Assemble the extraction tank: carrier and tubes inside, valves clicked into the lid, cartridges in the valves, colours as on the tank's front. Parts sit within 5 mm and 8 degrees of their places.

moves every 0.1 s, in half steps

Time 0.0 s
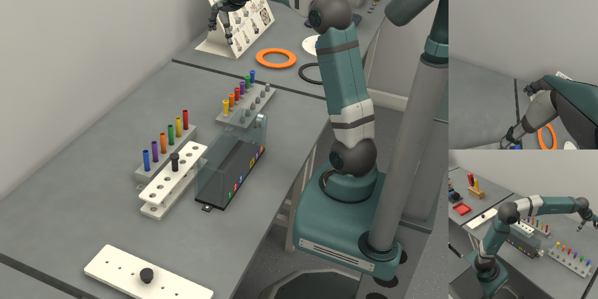C539 R503676620500600500449500586096t515488623i521606624m504606625e566617521

Rt500501500i500499500m500499500
R495504490500498500500t500512501i500488501m500488500
R489512474500496500500t500511501i500486501
R480522450500492500500t500514501i500487501m500488500
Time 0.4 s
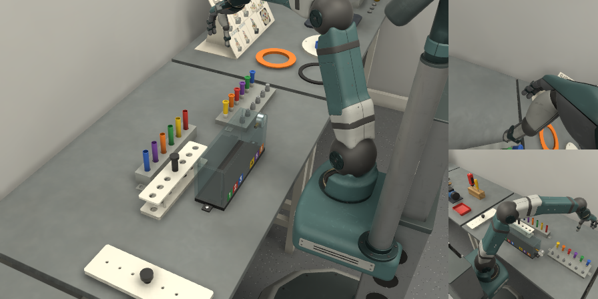C539 R501678616500600500448500585081t515498624i521593625m504596625e566616520

R472530429501488501500t500513500i500488500m500488500
R466536418501486501500t500512500i500489500m500488500
R463538413501484501500t500512500i500490500m500488500
R461538412500482500500t500511500i500489500m500488500
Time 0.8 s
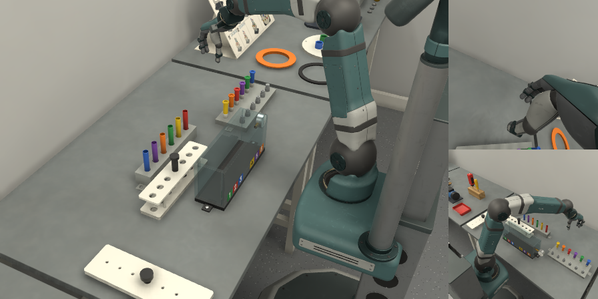C539 R494685599499600501439498579053t515513625i521580626m504581625e568613511

R462538410500482500500t500510500i500488500m500488500
R462538410500482500500t500509500i500494500m500488500
R461540409501482501500t500508500i500494500m500495500
R461540409500482503500t500503500m500496500
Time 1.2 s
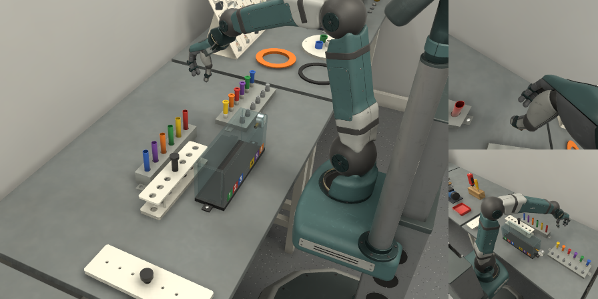C539 R488693583499600502430498571032t515523625i521571626m504569626e570611505

R461538409499482501500i500498500m500499500
R461540412500480500500t501511498i500491498m500495499
R461546414500480500500t500502500i500499500m500499500
R469552432499486501500i500501500
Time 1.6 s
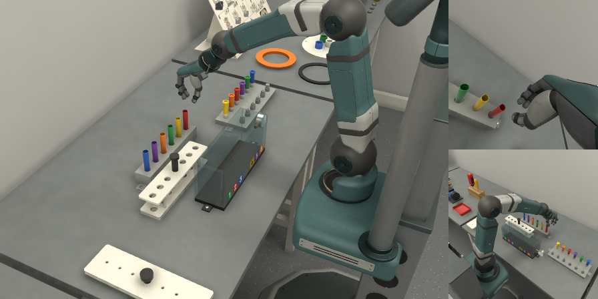C539 R479703563498600502420497559022t516529624i521565625m504567625e569610501

R479554454499492501500
R489546474500494500500m500501500
R495536488
R497520495
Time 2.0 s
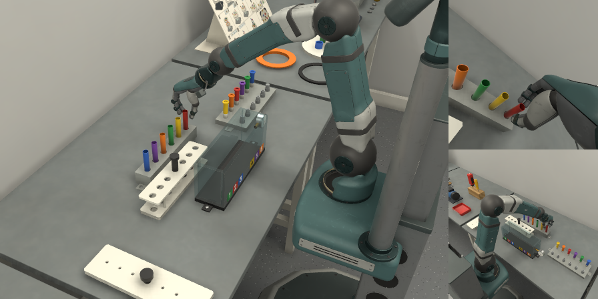C539 R478711559498600502418497557027t515526625i521568625m504568625e565611502

R499508499
hold
hold
R499500501t500506500i500495500m500495500
hold
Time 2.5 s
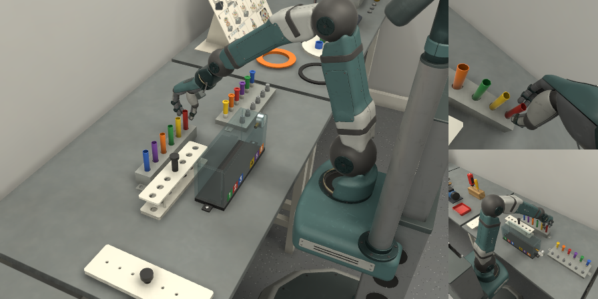C539 R477712559498600502418497557022t515529625i521566626m504565625e565612503

R499500501t500506500i500495500m500495500
Rt500505500i500494500m500495500
Rt500505500i500495500m500495500
Rt500505500i500494500m500495500
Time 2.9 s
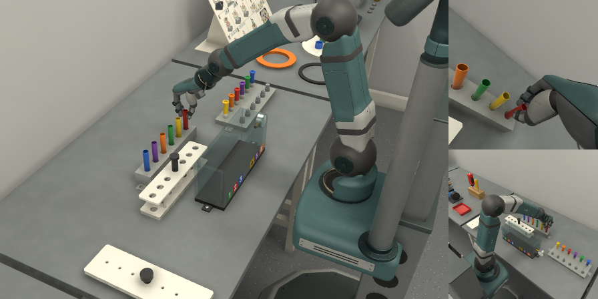C539 R477712559498600502418497557011t515534625i521560626m504560626e564612503

Rt500501500i500494500m500495500
Rt500503499i500497499m500499499
Rt501509497i500496498m500498499
R500498500t501515495i499494497m500498498
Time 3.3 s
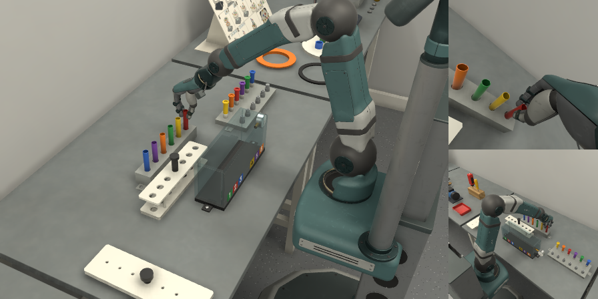C539 R477712559498600502418497557008t515535625i521558626m504558625e564612503

R500480500t501515495i499493497m500497498
R500456500i499491497m500495498
R500430500
R498410496
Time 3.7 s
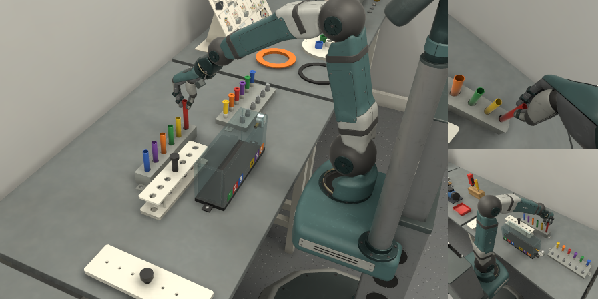C539 R477702559497600502418497557006t515537624i521558625m504558625e568610500

R498402485500498500500
R495404469500494500500
R493418448500490500500
R489432428500486500500
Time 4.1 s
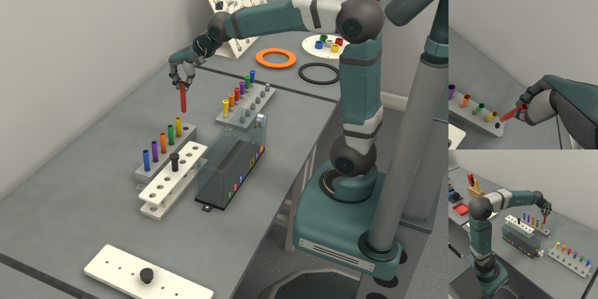C539 R476683551497600502415497552006t515537624i521557626m504558625e576608494

R485452412500482500500
R482470400500478500500
R481486395499476499500
R481496392499476499500
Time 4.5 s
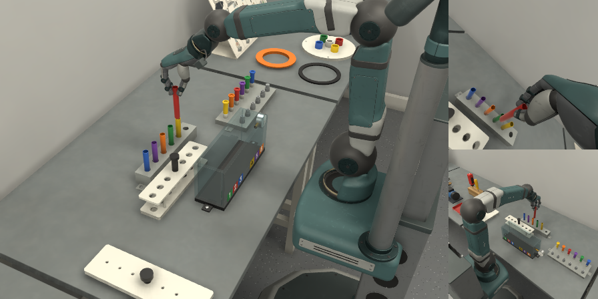C539 R473677531497600502407497538006t515537624i521557626m504558625e582608490

R481504392497476500500
R481508389497476500500
R481514392497476500500
R481520392500474500500
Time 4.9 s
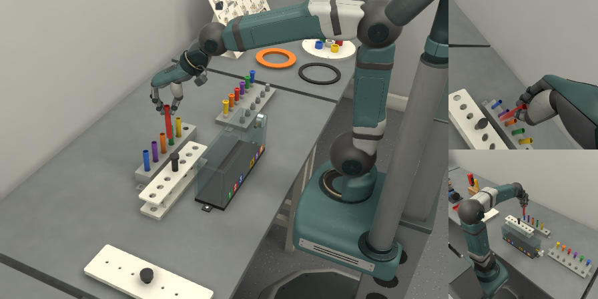C539 R470678512497600501403497523006t515537624i521557625m504558625e584608488

R483530393500474500500
R484538397497478500500
R485554412497482500500
R488564430499484499500
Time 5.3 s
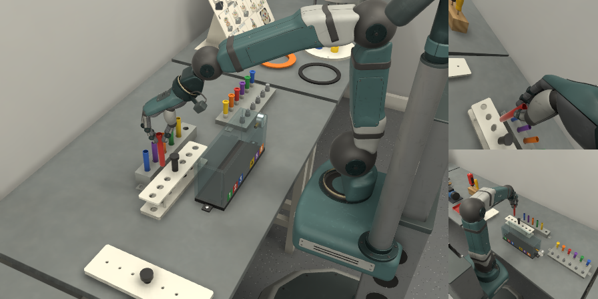C539 R466688490497600500400497506006t515537624i521557625m504558625e581608488

R492562455500490500500
R497550476499496501500
R501528490
hold
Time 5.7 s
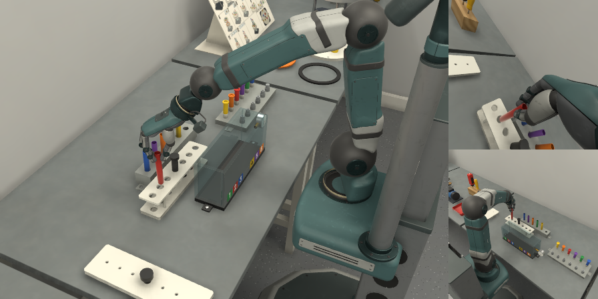C539 R465696486497600500400497503006t515537624i521557625m504558625e576608488

hold
Rt503513496
R500502500
R500506497502496504500
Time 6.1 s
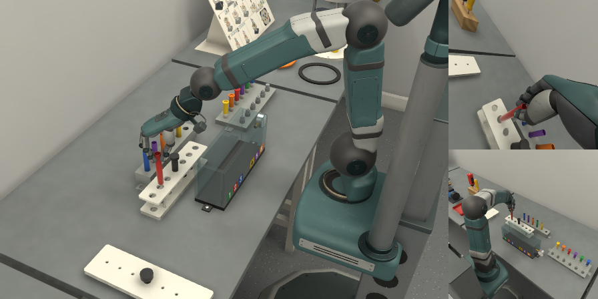C539 R465696486497600500400497502006t515537624i521558626m504558625e576608488

R501510496505494507500
R503510497
R500512500
R500526500
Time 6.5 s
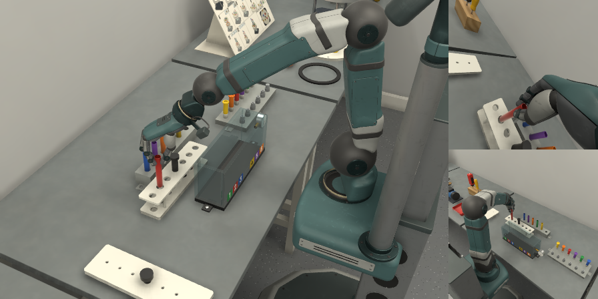C539 R465699486494600501400494500006t516537624i521558626m504558625e576608488

R500542500
R500552500
R500556500
R500544500
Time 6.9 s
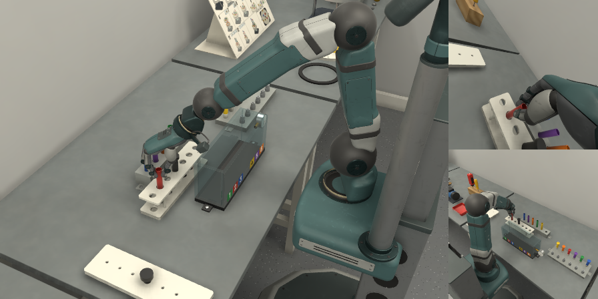C539 R465710486494600501400494500006t516537624i521558626m504558625e571609488

R500528500
R503514500
hold
R500500500
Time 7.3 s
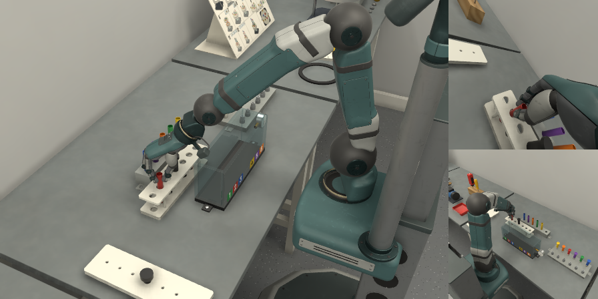C539 R466713486494600501400494500006t516537624i521558626m504558625e569609488

Rt501512496i499490496
Rt501509497i499493497m501497498
R500498500t500503499i500498499m500499499
Rt500499500i500501500m500501500
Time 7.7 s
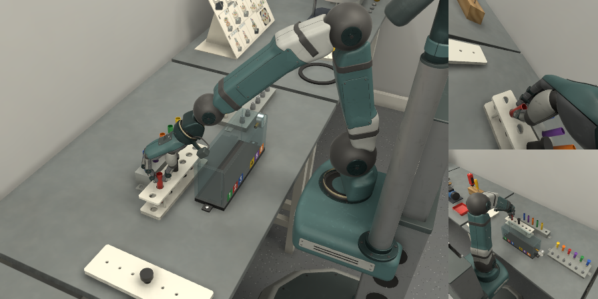C539 R466712486494600501400494500008t515535624i521558625m504558625e568609488

R500496500t500497500i500503500m500503500
R500492500t500495500i500505500m500505500
R499476504t500490500i500511500m500511500
R496458513500504500500t500492500i500508500m500508500
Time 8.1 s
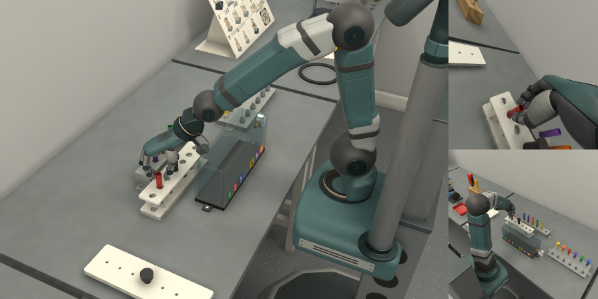C539 R465709486494600501400494500023t515528624i521566625m504566625e570609488

R492448539500510500500t500495500m500504500
R485448565499516499500t500499500
R481464587499520499500
R479486599500522497500i500499500
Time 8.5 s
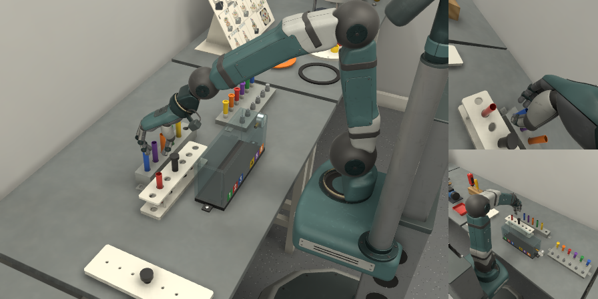C539 R462700500495600501401495512028t515526624i521568625m504568625e572609489

R479512602500522497500
R478530596499522499500
R486544573500516500500
R493552547500508500500
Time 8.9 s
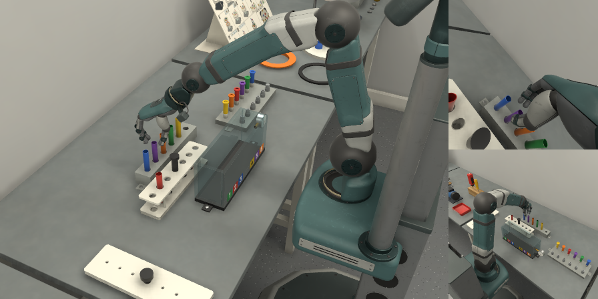C539 R459705516496600500403496525027t515526624i521568625m504568625e564611493

R497544524500504500500
R501530511
R502516504
hold
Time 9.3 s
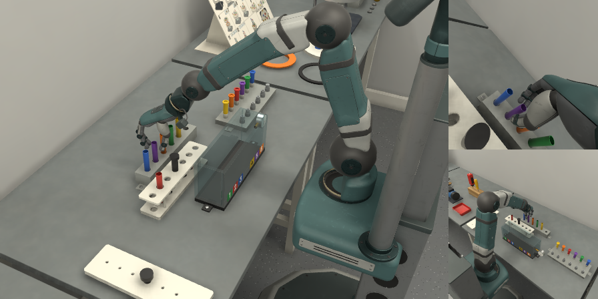C539 R458713519497600501404497527027t515526624i521568625m504568625e560612495

hold
hold
hold
hold
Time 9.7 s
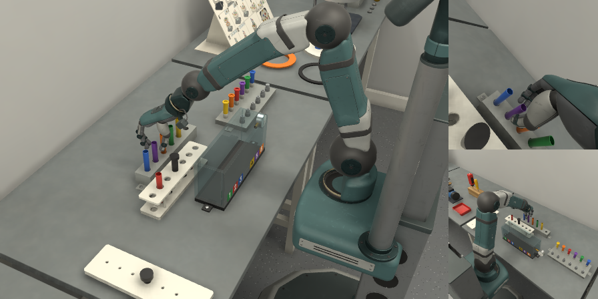C539 R458712519497600501404497527027t515526624i521568625m504568625e560612495

R500500500500500500500
hold
hold
hold
R501498501t500505500i500496500m500496500
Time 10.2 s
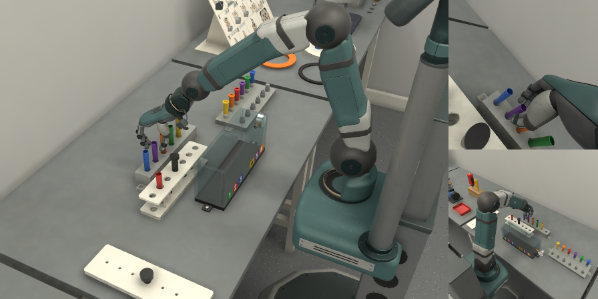C539 R458713519497600501404497527027t515526624i521567625m504568625e560612495

R500498503i500495500
Rt500505500i500495500m500495500
Rt500505500i500495500m500495500
R501500501t500504500i500495500m500495500
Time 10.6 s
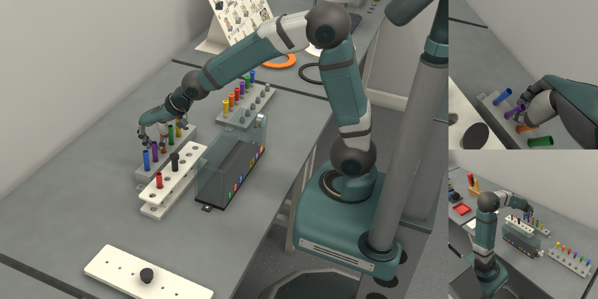C539 R458712519497600501404497527014t515532625i521561625m504561625e560612495

Rt500505500i500495500m500495500
Rt500503500m500495500
Rt500500499i500500499m500495500
Rt500499499i500500499m500495500
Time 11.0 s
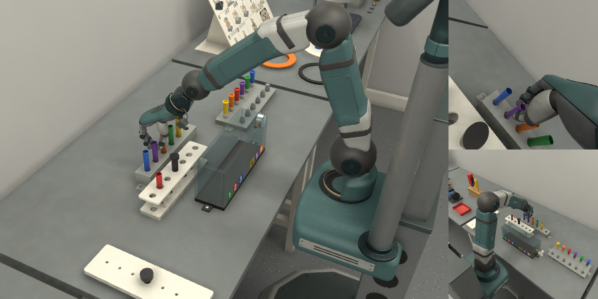C539 R458712519497600501404496527010t515533625i521559626m504556625e560612495

R500496500m500495500
R500476500t501505499i500497499m501500499
R500450500t501510498i500494499m501500499
R503422500t501508499i500495499
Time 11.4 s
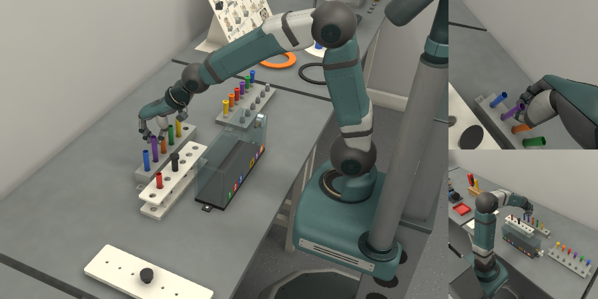C539 R458705519497600501404496527007t515535624i522559625m504554625e562611494

R510406501t500506499
R534420501500504500500i499494498m500498499
R561450504499506501500t501507498i499493498
R582490504499508501500t502508498
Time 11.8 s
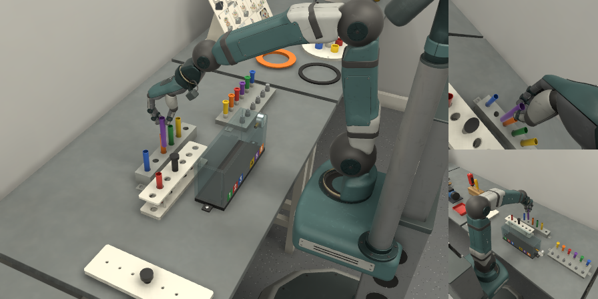C539 R467691520495600501405495530007t515535624i521559626m504554624e575608491

R590520505499508499500t502510497i499492497
R575528506499508499500t502511497m500498499
R554522506500506500500t502512496i499491497
R528510501i500490497
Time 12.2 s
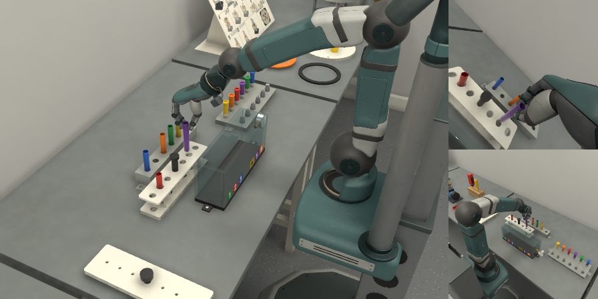C539 R482696520495600500406495534006t515536624i521559625m504553624e587608487

R510504501
hold
hold
R503506503496508504500
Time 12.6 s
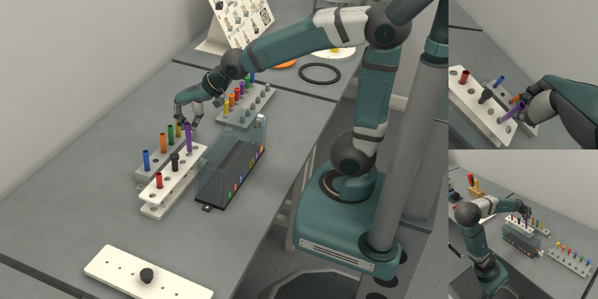C539 R482696520495600500406495535005t514536624i522559626m504553624e588608487

R506516505492514509500
R504532504493512507500
R500544503
R499554501500500500500t503511497i498489496m500499500
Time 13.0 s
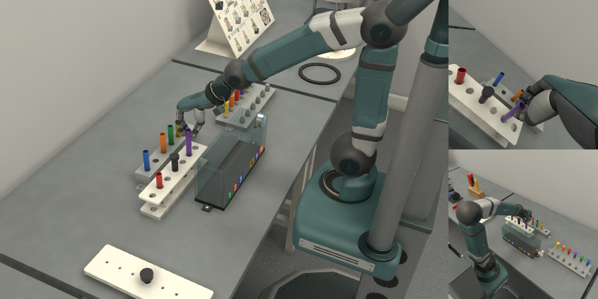C539 R482704521491600497409493541005t514536624i522559626m504553624e586607488

R500556500
R500546500
R500530500
R501512501
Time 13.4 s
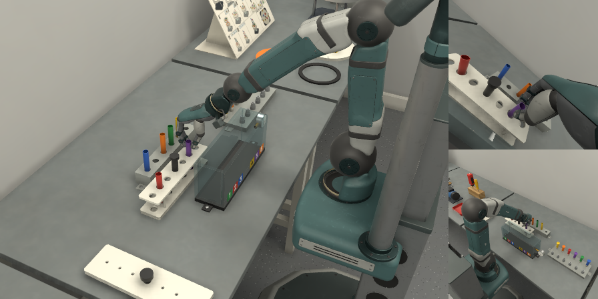C539 R482712521491600497409493541005t515536624i521560626m504553624e580608490

hold
R500500500
hold
Rt502509497i500491497m500501500
R500498500t501503499i500497499m500501500
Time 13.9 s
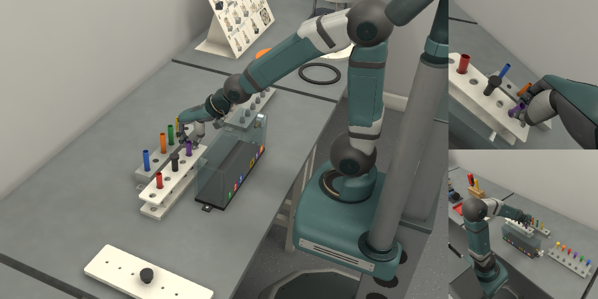C539 R482712521491600497409493541005t515536624i521560626m504553624e580608490

Rt500499500i500501500
R500496500t500497500i499503500m500503500
R500494500t500495500i499505500m500505500
R500478503t500489500i500510499m500515500
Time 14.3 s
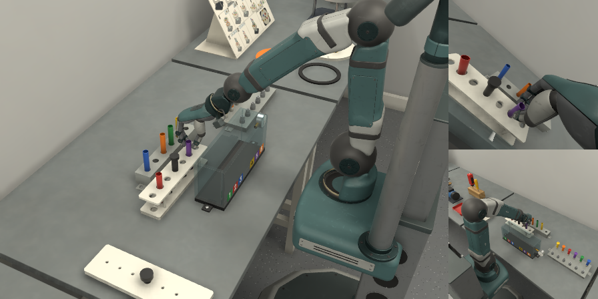C539 R482712521491600497409493541010t515534624i521562626m504555624e581608490

R498460509t500492500i500506500m500512501
R489446528501504499500t500496500i500503500
R482444551503506497500i500499500
R472462574503508494500
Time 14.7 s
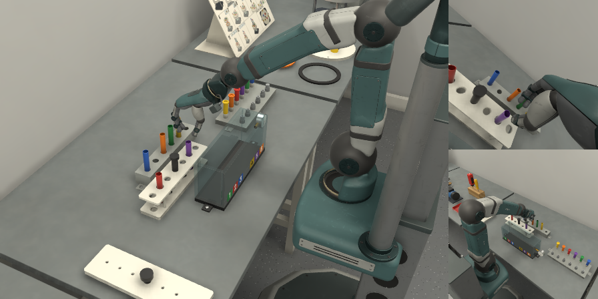C539 R480701526492600499410493543027t515526624i521569626m504568625e583608489

R467486588503510494500
R467514591504510496500
R472534585504508496500
R481548561
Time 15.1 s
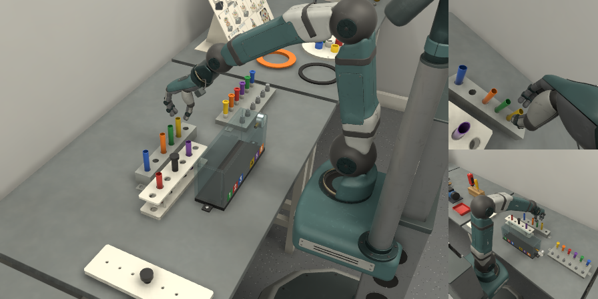C539 R474703544496600501413496549027t515526624i521568625m504568625e571609496

R491554535501502499500
R498544517
R502528507
R501514501
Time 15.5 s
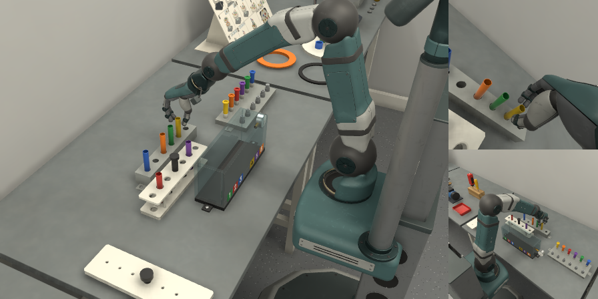C539 R472712549497600501413497550027t515526624i521568625m504568625e564611500

hold
R500500500500500500500
R501500501
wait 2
R500500500t500505500i500495500m500495500
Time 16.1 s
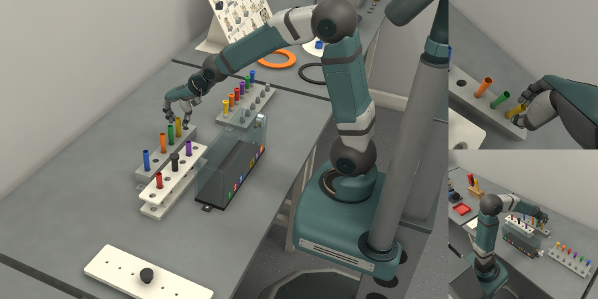C539 R472712549497600502413497550027t515526624i521568625m504568625e564611500

hold
Rt500505500i500495500m500495500
Rt500504500i500494500m500495500
Rt500504500i500494500m500495500
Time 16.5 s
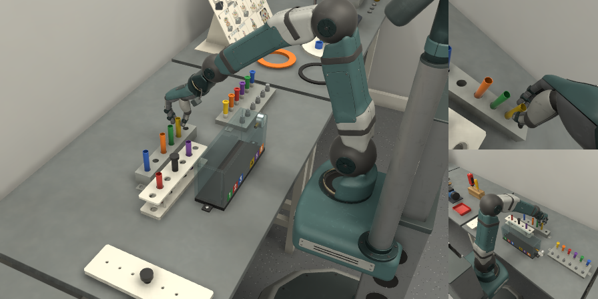C539 R472712549497600502413497550014t515532624i521561626m504561625e564611500

Rt500504500i500494500m500495500
Rt500504500i500494500m500495500
Rt500499500i500499500m500495500
Rt501503499i500497499m500499499
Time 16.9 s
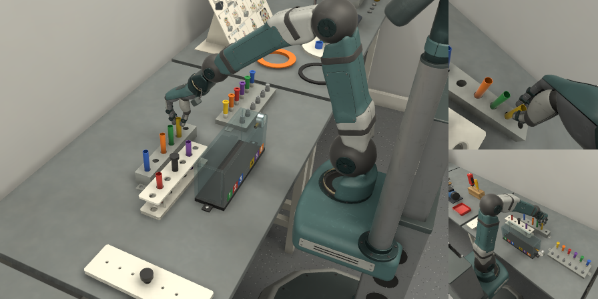C539 R472712549497600502413497550009t515532625i521557626m504556626e564611500

Rt501509498i500494498m500499499
Rt501512497i500493498
Rm500498499
R500486500t501511497i499492497m500496499
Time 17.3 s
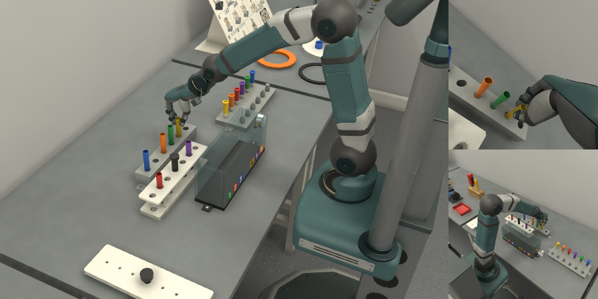C539 R472712549497600502413497550007t515535624i522557626m504557625e564611500

R500464500m500496498
R500434500
R500410497i499492497
R501396487500498500500t502512496
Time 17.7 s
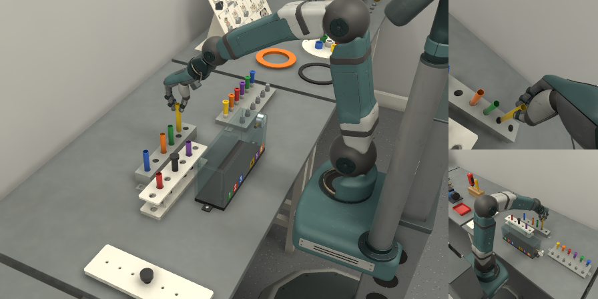C539 R472697548497600502413497550006t514535625i521556626m504556625e570610497

R504396469500494500500
R510414441500490500500i499491497
R514444413500484500500t502513496m501496499
R515476396500480500500i499490496
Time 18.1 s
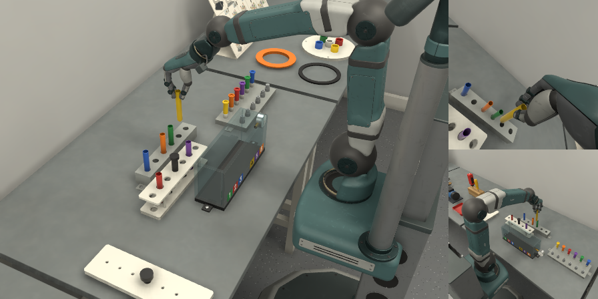C539 R475681534496600502409496541006t515535624i521556626m504556625e581608490

R516500389499476499500t502514496
R514526394499478499500m500495498
R512554409499480499500
R506568436499486499500
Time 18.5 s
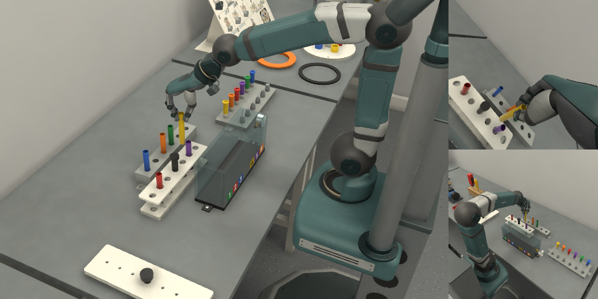C539 R478688515497600501404497527006t515535625i521556626m504556626e588608487

R502564464
R501546484
hold
hold
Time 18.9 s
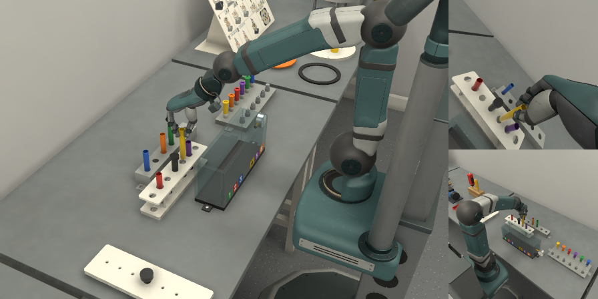C539 R478696512497600500403497526006t515535625i521556626m504556625e586607488

R499500499
hold
R499504499501498501500
R500512497503496500500
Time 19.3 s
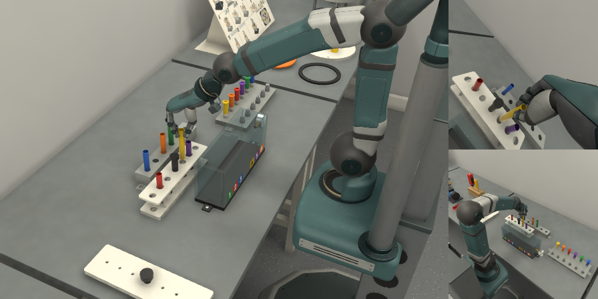C539 R478697512497600501403497525006t515535625i521556626m504556625e586607488

R500524497503496500500
R499538499
R500548500
R500556500
